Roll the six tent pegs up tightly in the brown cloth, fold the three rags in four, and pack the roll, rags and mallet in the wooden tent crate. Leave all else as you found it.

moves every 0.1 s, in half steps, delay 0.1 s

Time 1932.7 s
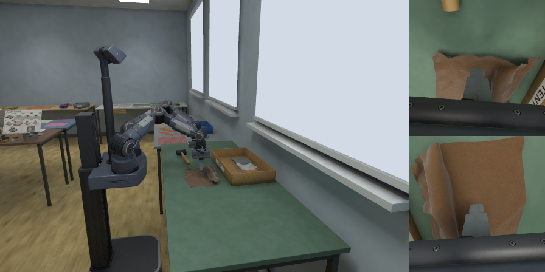C514 R494654629500600500402500480000e424566650 L486652676504598482598500521000e426562729

R470526454 L466528453515500505500e528500460
R470526452 L466532453516500503500e530504457
R469528450 L466532451516502503500e531504451
R473532458 L471536460512502502500
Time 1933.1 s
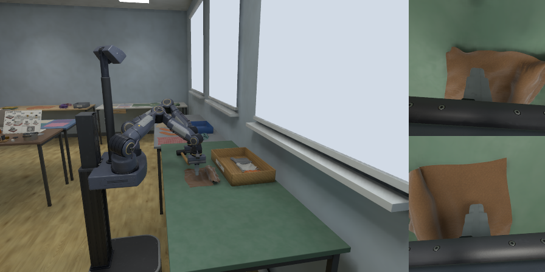C514 R488659619500600500402500480000e425565649 L478658666501600494598500521000e431561719

R484546477 L482548476506500501500
R495546493 L494550491
R498528500 L498530498500500500500
L498506500
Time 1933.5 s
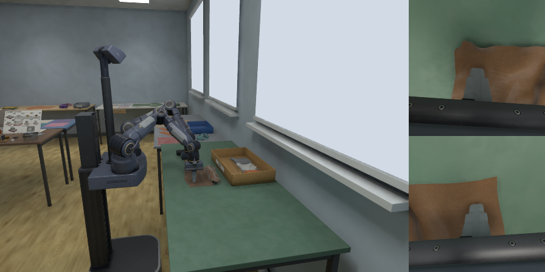C514 R485668613500600500402500480000e428568649 L475668661500600500598500520000e437564713

hold
hold
R500500500
R500504500 L500502500
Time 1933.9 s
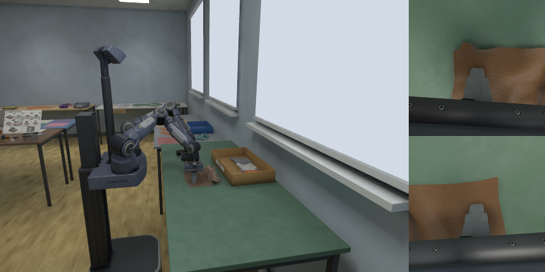C514 R484669613500600500402500480000e428568649 L475669661500600500598500520000e437564712

R500506500 L498506500
R500506500 L498508500
R498504500
R498502500
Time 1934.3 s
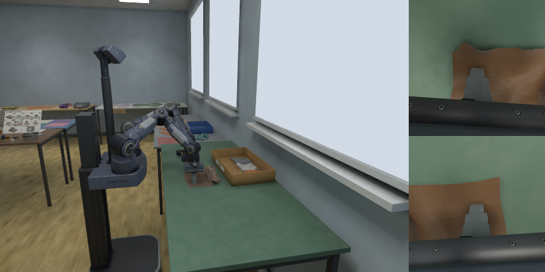C514 R485670613500600500402500480000e429569649 L475670661500600500598500520000e437565712

Re502508502 L498500500
hold
hold
hold
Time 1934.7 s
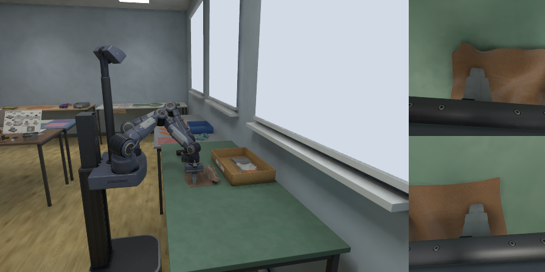C514 R485670613500600500402500480000e429570649 L475670661500600500598500520000e437565712

hold
R498500498
R498502498 L498500498
hold
R498502500 L498502500
hold
R494502497 L496502499
R489502496 L490502498
R484502497 L485500495
